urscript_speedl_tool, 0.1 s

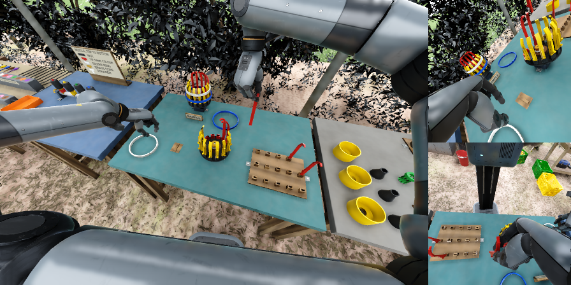R 142 290 422, 47 87 14, -64 44 -63, 0, tips 16 37 123, 24 53 125, 6 43 64, -13 42 57. L -278 467 421, 0 100 -1, -64 0 -77, 10, tips 17 -27 124, 25 -65 125, 6 -44 75, -13 -40 66. Base. Camera 620, 0 79 61, 100 0 0

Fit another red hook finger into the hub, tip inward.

speedl(in_tool([-0.161, 0.041, -0.233, 0.00, 0.00, 0.00]), a=5) # right
rq_move(254) # right
set_thumb([0.000, 0.000, 0.000]) # right
set_index([0.000, 0.000, 0.000]) # right
set_middle([0.000, 0.000, 0.000]) # right
set_ring([0.000, 0.000, 0.000]) # right
speedl(in_tool([0.000, 0.000, 0.000, 0.00, 0.00, 0.00]), a=5) # left
rq_move(228) # left
set_thumb([0.000, 0.000, 0.000]) # left
set_index([0.000, 0.000, 0.000]) # left
set_middle([0.000, 0.000, 0.000]) # left
set_ring([0.000, 0.000, 0.000]) # left
set_base([0.000, 0.000, 0.00])
